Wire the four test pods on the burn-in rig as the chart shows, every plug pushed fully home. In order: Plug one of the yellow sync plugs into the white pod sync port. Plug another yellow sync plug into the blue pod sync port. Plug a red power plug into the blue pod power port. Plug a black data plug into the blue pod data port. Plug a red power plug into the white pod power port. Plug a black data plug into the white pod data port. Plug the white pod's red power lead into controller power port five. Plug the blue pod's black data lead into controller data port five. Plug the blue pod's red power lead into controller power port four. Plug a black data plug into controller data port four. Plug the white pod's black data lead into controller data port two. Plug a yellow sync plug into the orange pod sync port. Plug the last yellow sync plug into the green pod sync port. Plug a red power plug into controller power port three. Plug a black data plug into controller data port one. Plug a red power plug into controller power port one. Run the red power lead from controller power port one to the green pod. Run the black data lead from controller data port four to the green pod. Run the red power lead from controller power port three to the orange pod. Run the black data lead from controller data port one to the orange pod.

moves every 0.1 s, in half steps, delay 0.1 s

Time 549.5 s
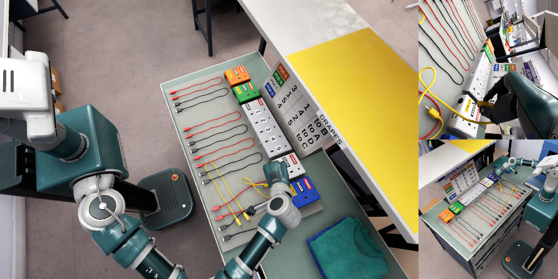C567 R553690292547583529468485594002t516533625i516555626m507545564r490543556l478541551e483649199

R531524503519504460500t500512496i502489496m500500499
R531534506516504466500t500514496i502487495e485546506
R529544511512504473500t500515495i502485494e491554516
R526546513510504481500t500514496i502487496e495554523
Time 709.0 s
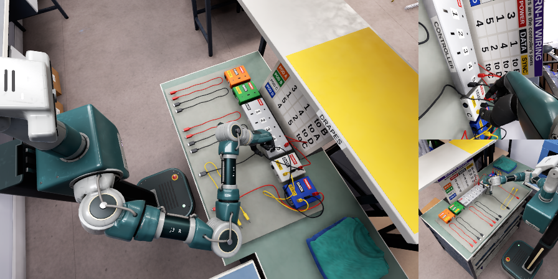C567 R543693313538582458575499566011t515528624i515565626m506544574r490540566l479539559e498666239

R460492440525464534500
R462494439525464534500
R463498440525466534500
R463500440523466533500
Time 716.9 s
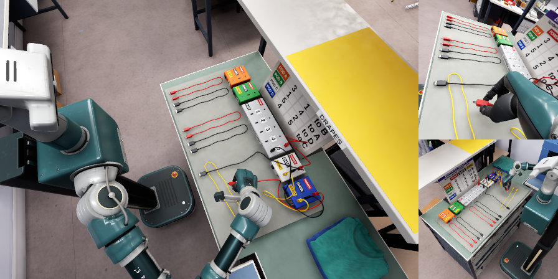C567 R515696285481598501522503597001t515534625i516557627m506545563r490543556l478542552e471650194

R557472580491538462500t502520493i503478491
R558474582489538463500
R560480586485536465500t506520493
R565486590481536465500
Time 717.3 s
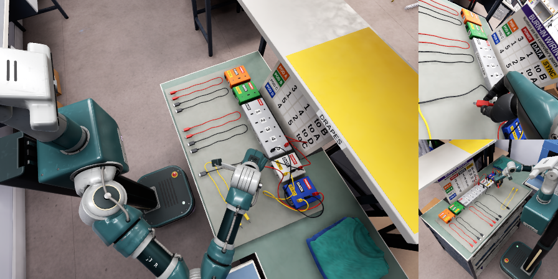C567 R528690301506600495547501588001t514534625i516556627m506545563r490543556l478542551e481655205

R569494592476536468500
R572500595473536471500i504479492
R573506597471536472500
R573508597471536472500
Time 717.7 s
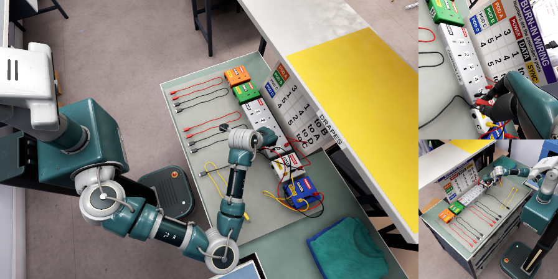C567 R544689320523594476568503574001t517534625i516556627m506545563r490543556l478542551e496660231

R572508598471536472500t501520493e531484661
R572508595471536472500e516474667
R566516583472534474500e499476660
R554528562474530478500
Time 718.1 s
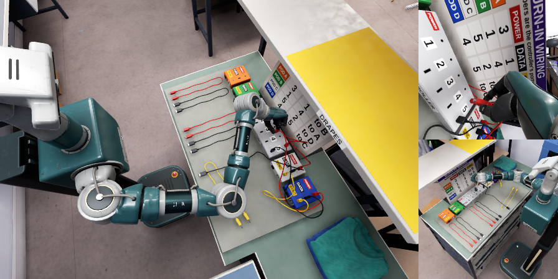C567 R559690338530582451584501554001t517534625i516556627m506545563r490543556l478542551e502657264

R542540534476526481500
R529548507478522485500
R515550490483516489500
R507546483488512495500
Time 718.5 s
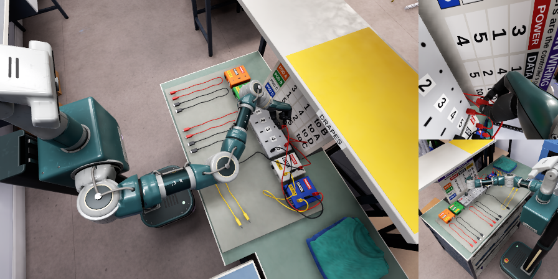C567 R568698344529570434592498538001t517534625i516556627m506545563r490543556l478542551e498656288

R504534486494506497500t499518494i503481493
R501522493t499513496i502486495m500500499
R498510496t499511497i502487496m500501500l501500501
Rm500500501r500500501
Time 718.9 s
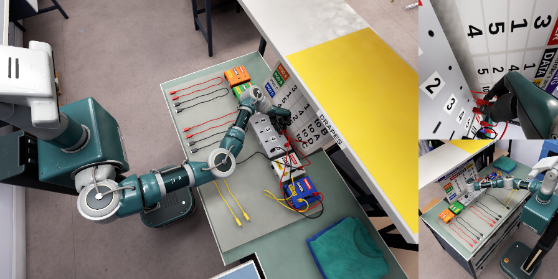C567 R569704341528566431594498535002t516534625i516557627m506545563r490543556l478542551e496658292

hold
Rr500499501
hold
hold
hold
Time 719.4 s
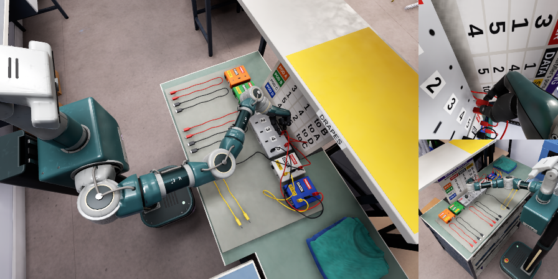C567 R569704341528566431594498535002t516534625i516557627m506545564r490542557l478542552e496659291

R496498500
hold
hold
R497498499
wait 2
R498506501494500501500
R499512503488500500500
R497514504488500500500
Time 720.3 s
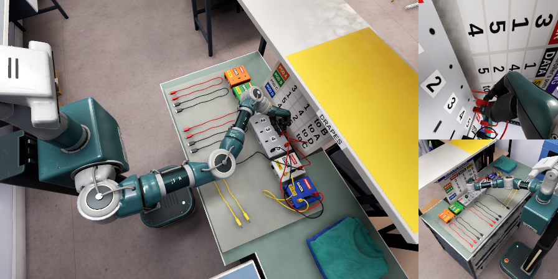C567 R569705341527565430594498535002t516534625i516557627m506545564r490542557l478542552e496659292

R496514502493500499500
R498512501
R498508501
hold
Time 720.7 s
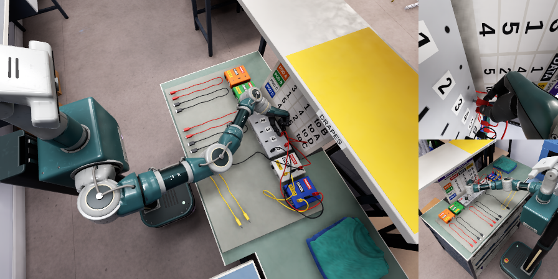C567 R569707341528561426594500535002t515534625i516557627m506545564r490542557l478542552e494659296

hold
Rt501514496i502485496
Rt502516495i503484495
Rt503519494i504480493
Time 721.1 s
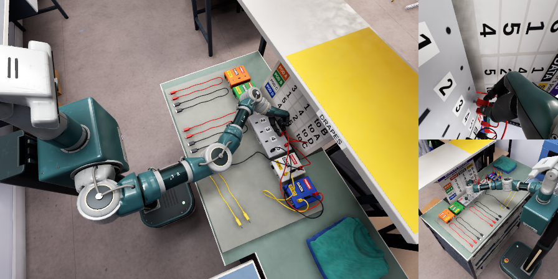C567 R569708341528561426594500535002t515534625i516557627m506545564r490542557l478542552e493659296

R495504498t504528489i505472488
R494508497t504536484i504465482
R491514496i503465481m500500499r499501499
R493516495t506535484i506465482
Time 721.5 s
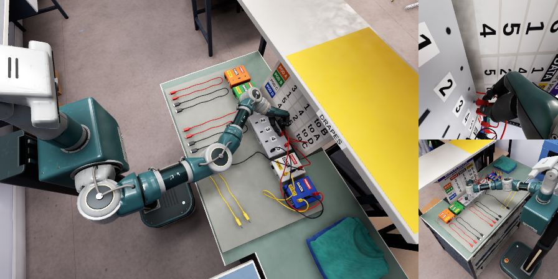C567 R569708341528561426594500535001t515534625i517556627m506545564r490542557l478542552e493660296

R493518495l500500499
R493518495
hold
hold
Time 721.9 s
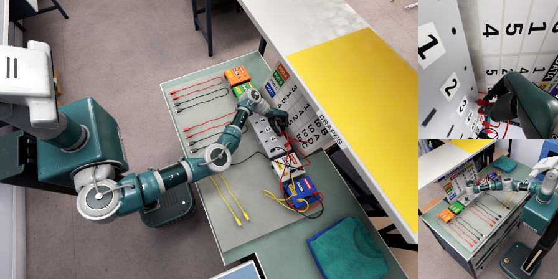C567 R568709341529561426593499536000t514536625i516557627m506545563r489543556l478542551e493660296

R494516494t508535483i508463481
R493518492t508536482i508462480
R493520492
R493522492
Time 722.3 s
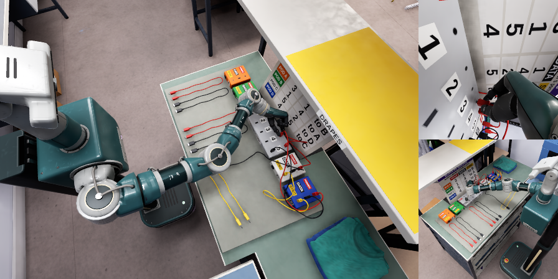C567 R568709341529561426593499536000t514536625i516557627m506545563r489543556l478542551e493661296

R493522492
R492522493t506535483i508460479
R493516492
hold
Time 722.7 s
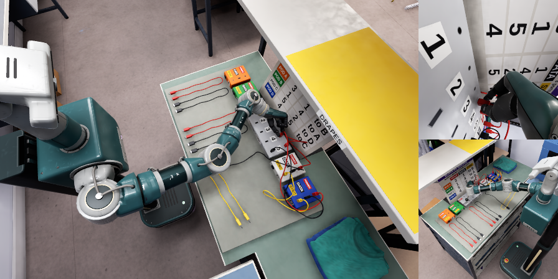C567 R568710341529561426593499536000t514537625i516558627m506545563r489543556l478542551e493661296

hold
R495506496t503518493i504478492
R496496500t501500500i500499500
R496496500t500499500i500501500
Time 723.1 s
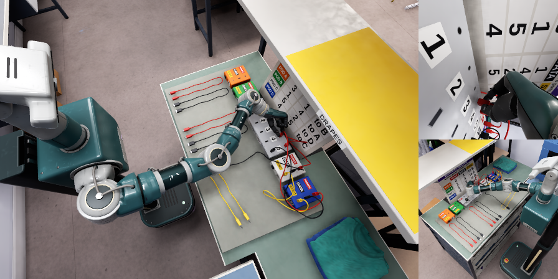C567 R568710341529561426594499535000t514536625i516558627m506545563r489543556l478542551e493661296

Rt499499500i499501500
Rt499499500i499502500
R497498499t500498500i500503500
R497498499t500493499i499510498m500499504r500498503l500499503
Rt501494499i499511497r500499503
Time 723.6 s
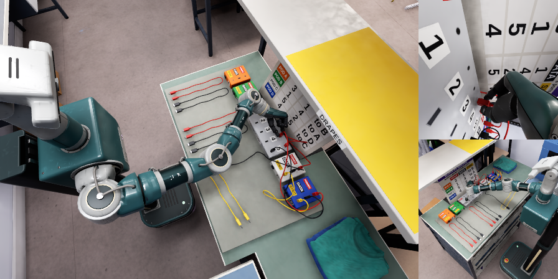C567 R568710341528561426594500535004t513533625i515560627m506545563r489543556l478542551e493661296

Rt501498500i500504497m500499507r500498507l501498506
Rt501501500i500498499l501499504
Rm500501504r500500503
Ri500497501m500500502r500500502l500500502
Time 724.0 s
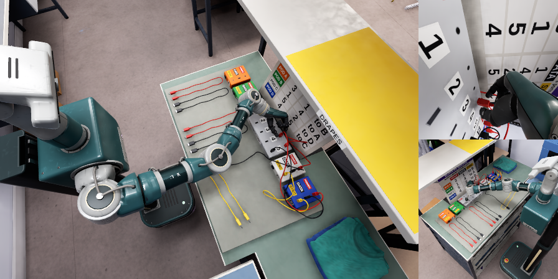C567 R568710341528561426594500535011t514529624i515567625m507543570r490541563l478539557e493661296

Ri500498500m500500502r500500502
Rm500500502
Rm500500502r500500501l501500501
Rl501500501
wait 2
